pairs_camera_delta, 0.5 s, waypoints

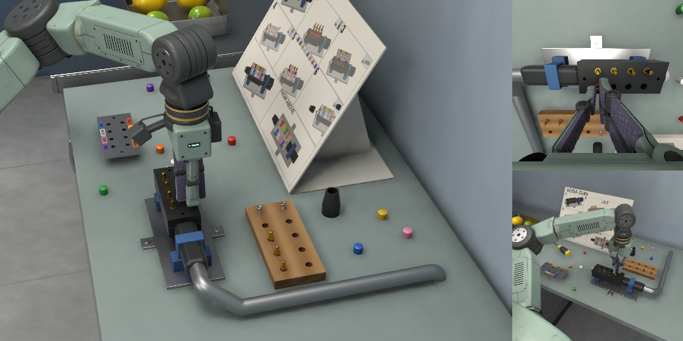R -100 35 1325, 0 80 60, -25 -58 77, 5. Camera 905, 0 -80 -60

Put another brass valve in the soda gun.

position x=+0 y=+1 z=+1 grip=+15
